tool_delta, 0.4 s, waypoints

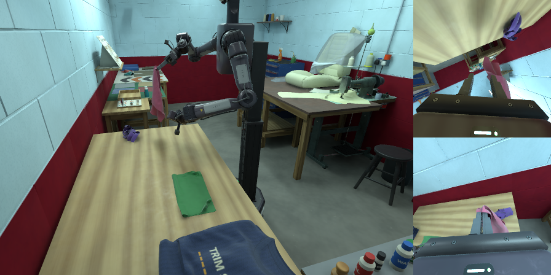R -297 208 1473, -70 55 -45, -39 24 89, 2. L -210 483 1312, -46 35 81, -83 -48 -27, 38. Base. Camera 1463, 0 42 91, 100 0 0

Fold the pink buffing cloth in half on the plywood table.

R500500500500500500499 L490498518492498474500 B500500500
